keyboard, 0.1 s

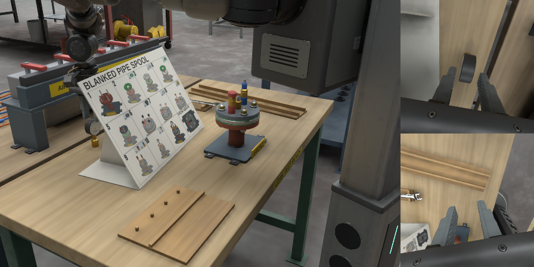R 304 223 1364, 0 100 0, 99 0 -15, 32. L -325 439 1060, 0 100 0, -87 0 50, 35. Base. Camera 541, 0 42 91, 100 0 0

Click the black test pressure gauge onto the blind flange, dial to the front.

L> f17
